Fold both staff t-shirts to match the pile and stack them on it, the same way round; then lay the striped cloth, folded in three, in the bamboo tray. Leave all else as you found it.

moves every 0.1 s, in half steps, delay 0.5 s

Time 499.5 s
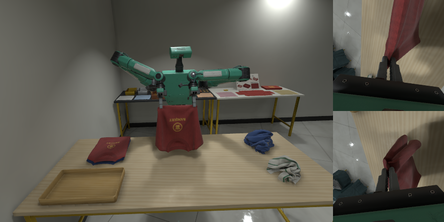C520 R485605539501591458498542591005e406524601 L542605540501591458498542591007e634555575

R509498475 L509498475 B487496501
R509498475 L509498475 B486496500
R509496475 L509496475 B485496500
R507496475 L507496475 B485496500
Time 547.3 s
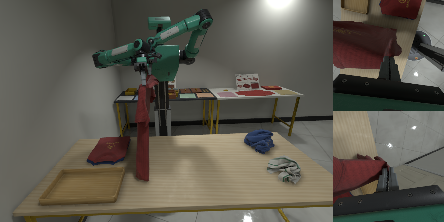C520 R469552474506585448501448415003e389521555 L466552568486598490496510599002e560464576

R555546504500498494500 L557546505501498496500e530516498
R555548504 L555546504501500496500
R553548504501498496500 L555548504502500494500
R555548504502498494500 L555548502
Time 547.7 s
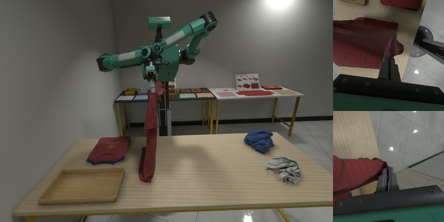C520 R480563474509586449500449414003e396526552 L478563568488599490497510599002e567468575

R555546504 L555546502499500496500
R555546504499498496500 L555546504499500496500e529522500
R555546504499498496500 L554546506e527522501
R553546504500498494500 L552546506501500496500e532530496
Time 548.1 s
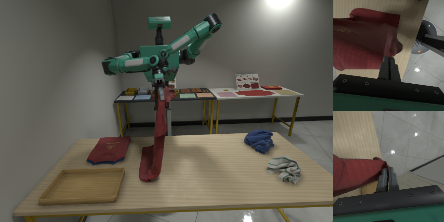C520 R492573474513585450499449414003e404532551 L489573568491599490497509600002e574471575

R553546504502498494500 L553546504502500494500e550554491
R553548504502498494500 L553548502e556566492
R553548504 L555548502501498496500e563576498
R553546504499500496500 L555548504499498496500e565584503
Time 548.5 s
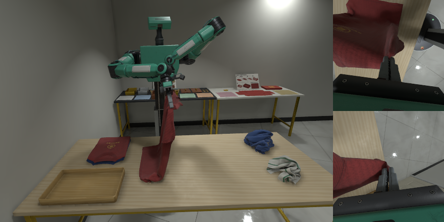C520 R502582474516585451499450413003e413537550 L500582568494599490497509600002e580476574

R554546506500498494500 L552548506499500496500e572596509
R550542505 L548544507499500496500e569590514
R530524504 L530526504e538556512
R507508504501500498500 L509508505501500498500e511522505
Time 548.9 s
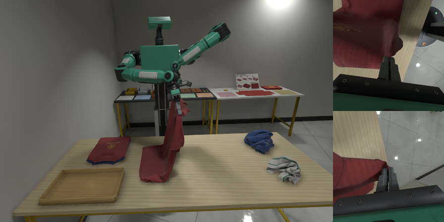C520 R515594475520585452498451413003e423543551 L512594569497600491498509600002e590485574

L495498503
hold
hold
hold
